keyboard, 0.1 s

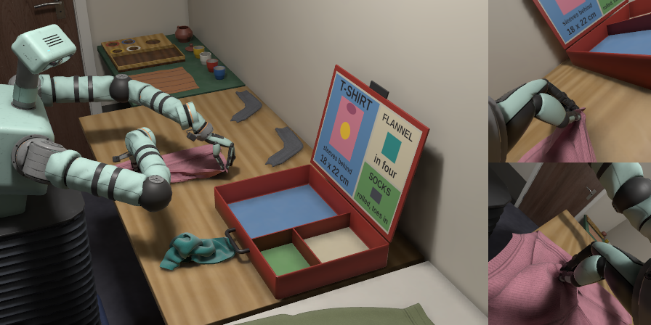R -372 1066 1781, -6 98 17, -27 -18 94, 0, tips 13 31 105, 18 42 105, 3 39 105. L -78 1053 1752, 11 95 -28, -98 7 -17, 0, tips 13 -28 104, 18 -40 105, 4 -41 105. Base. Camera 1882, -1 51 86, 100 2 0

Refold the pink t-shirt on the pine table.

L> d1 r3 w5 k3 q1 l1
